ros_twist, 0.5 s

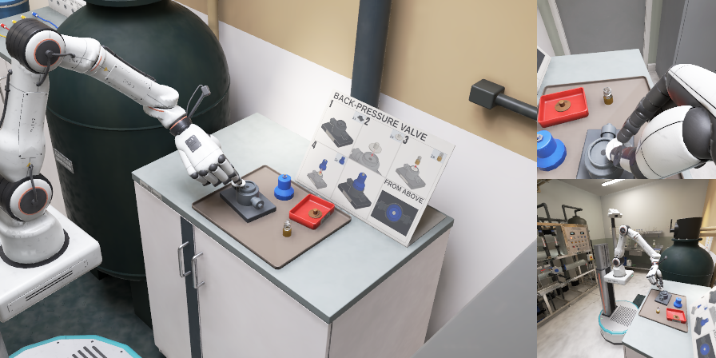R 570 -213 970, 51 -27 -82, -46 -89 0, 0, tips 21 52 177, 23 81 178, 9 63 91, -14 60 81, -31 59 74. Camera -477 -1286 2055, 60 54 -59, 68 -73 2

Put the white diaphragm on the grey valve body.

twist: {linear: {x: 0.040, y: -0.020, z: -0.026}, angular: {x: 0.06, y: 0.13, z: -0.01}}
gripper: {position: 0.000}
thumb: {thumb_x: 0.000, thumb_y: 0.006, thumb_z: -0.002}
index: {index_x: 0.000, index_y: -0.003, index_z: -0.002}
middle: {middle_x: 0.000, middle_y: 0.002, middle_z: -0.003}
ring: {ring_x: 0.000, ring_y: 0.002, ring_z: -0.003}
little: {little_x: -0.001, little_y: 0.000, little_z: -0.002}
